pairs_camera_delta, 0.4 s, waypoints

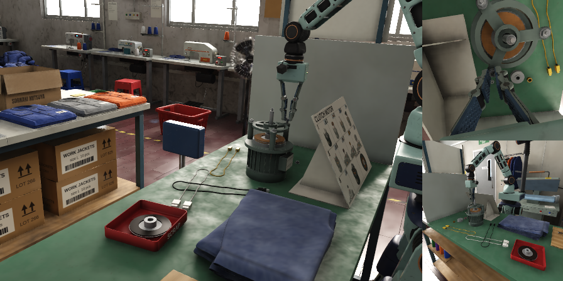R 270 -92 1308, -5 95 31, -92 -16 36, 12. Base. Camera 520, 5 -95 -31

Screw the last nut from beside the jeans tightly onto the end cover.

position x=+0 y=+7 z=+3 rotation rx=+0.1 ry=+0.0 rz=+0.0 grip=-12 | base forward=+0 left=+0 turn_left=+0.0
